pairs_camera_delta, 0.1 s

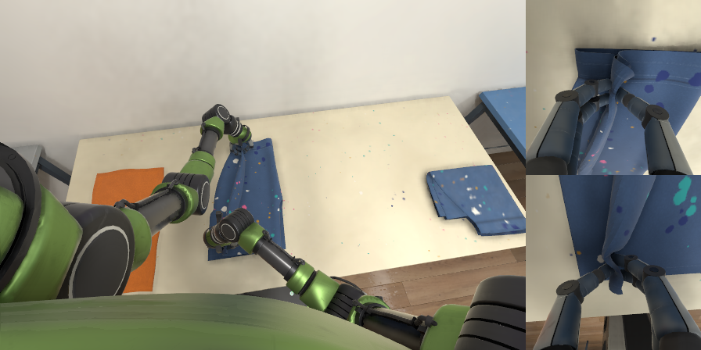R -138 247 868, 1 45 89, 99 -14 5, 0, tips 0 -6 143, 12 6 147, -12 13 142. L -88 -103 1049, 1 45 89, 100 -8 3, 0, tips 0 8 145, 12 -10 146, -12 -8 146. Base. Head 12 63. Camera 1724, 0 -45 -89

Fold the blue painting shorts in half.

R: position x=-4 y=+4 z=+5 rotation rx=-0.2 ry=-0.5 rz=+0.2 grip=+1 thumb thumb_x=+0 thumb_y=+24 thumb_z=-16 index index_x=+0 index_y=-27 index_z=-15 middle middle_x=+0 middle_y=-10 middle_z=-4 | L: position x=-1 y=+2 z=+3 rotation rx=-0.2 ry=-0.3 rz=+0.6 grip=-1 thumb thumb_x=+0 thumb_y=-30 thumb_z=-20 index index_x=+0 index_y=+25 index_z=-13 middle middle_x=+0 middle_y=+25 middle_z=-13 | base forward=+0 left=+0 turn_left=+0.0
